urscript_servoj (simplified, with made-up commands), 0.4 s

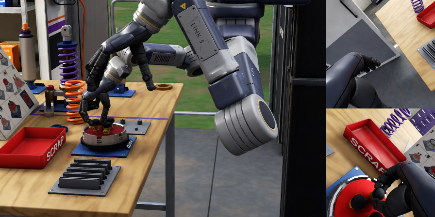R joints 47 49 -86 103 29 -71 37, 501 -113 86, 0 0 -100, 97 26 -1, 17, tips 15 32 124, 24 63 124, 6 64 125, -10 40 64, -21 39 57. L joints -86 -67 145 126 86 -112 16, 305 369 328, 0 0 -100, -100 0 0, 96, tips 15 12 123, 21 -106 124, 4 -106 125, -13 -107 122, -28 -104 102. Torso joints 561. Base. Camera 61 1433 603, 14 -95 -29, -99 -15 -1
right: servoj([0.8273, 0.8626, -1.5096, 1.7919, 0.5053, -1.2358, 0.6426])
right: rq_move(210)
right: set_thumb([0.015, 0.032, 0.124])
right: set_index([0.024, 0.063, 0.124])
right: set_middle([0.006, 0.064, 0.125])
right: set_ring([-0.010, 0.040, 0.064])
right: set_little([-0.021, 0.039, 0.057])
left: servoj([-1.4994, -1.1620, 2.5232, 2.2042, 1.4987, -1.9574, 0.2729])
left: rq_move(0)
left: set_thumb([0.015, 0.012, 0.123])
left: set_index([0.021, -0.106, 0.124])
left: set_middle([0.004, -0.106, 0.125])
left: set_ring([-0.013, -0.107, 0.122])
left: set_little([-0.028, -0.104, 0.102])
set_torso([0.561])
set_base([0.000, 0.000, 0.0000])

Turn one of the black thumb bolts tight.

right: servoj([0.7594, 0.8291, -1.4852, 1.7971, 0.3679, -1.3554, 0.8546])
right: rq_move(251)
right: set_thumb([0.019, 0.060, 0.112])
right: set_index([0.022, 0.051, 0.120])
right: set_middle([0.006, 0.051, 0.119])
right: set_ring([-0.010, 0.040, 0.059])
right: set_little([-0.020, 0.039, 0.055])
left: servoj([-1.4983, -1.1579, 2.5201, 2.2050, 1.4948, -1.9561, 0.2698])
set_torso([0.562])
set_base([0.000, 0.000, 0.0001])
